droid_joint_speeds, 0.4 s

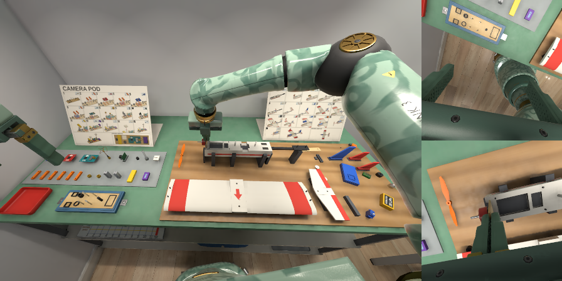R joints 113 11 -118 84 120 -77 101, 544 -49 171, 17 -3 -98, -17 -99 0, 2. L joints 138 74 -110 122 154 -126 93, 365 342 330, 0 0 -100, 0 -100 0, 110. Torso joints 327. Base. Head -8 46. Camera 150 -11 564, 69 -10 -72, -14 -99 0

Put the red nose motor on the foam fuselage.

[-0.10, -0.03, 0.07, -0.27, 0.30, -0.18, -0.23, 1.00, 0.00, 0.00, 0.00, 0.00, 0.00, 0.00, 0.00, 0.00, 0.000, 0.000, 0.000, 0.000, 0.00, 0.00]
